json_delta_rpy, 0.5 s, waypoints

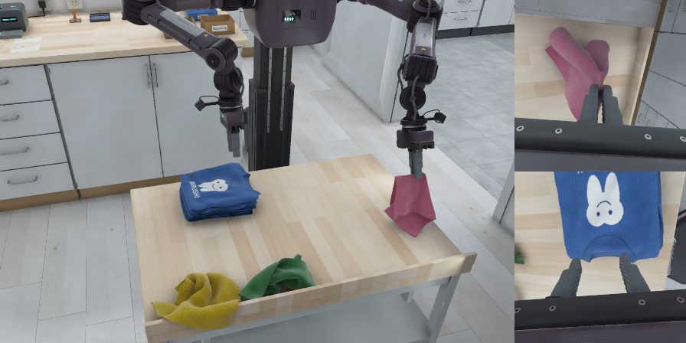R 431 -316 972, 26 -1 -97, -97 4 -26, 50. L 697 130 972, 42 -1 -91, 91 -4 42, 5. Base. Camera 1580 -641 1713, -78 27 -56, 32 95 2

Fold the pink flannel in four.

{"right": {"position": {"x": 0.0, "y": -0.4, "z": -0.1}}, "left": {"position": {"x": -32.6, "y": -18.1, "z": 50.7}, "rotation": {"roll": 0.0, "pitch": 0.1, "yaw": 0.0}, "grip": 0.06}}
